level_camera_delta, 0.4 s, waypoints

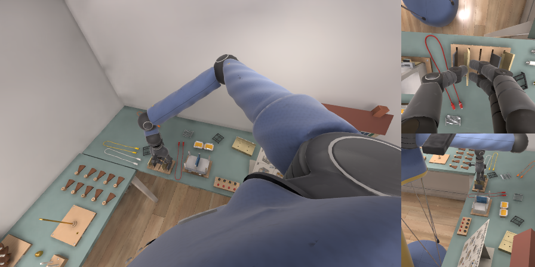R -241 853 425, -1 100 0, -96 0 28, 0, tips 0 -11 176, 15 10 178, -15 10 178. Base. Camera 936, 0 79 61, 100 0 0

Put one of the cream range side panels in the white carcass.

R504452500500500500500t500511496i500491496m500493497 B500500500
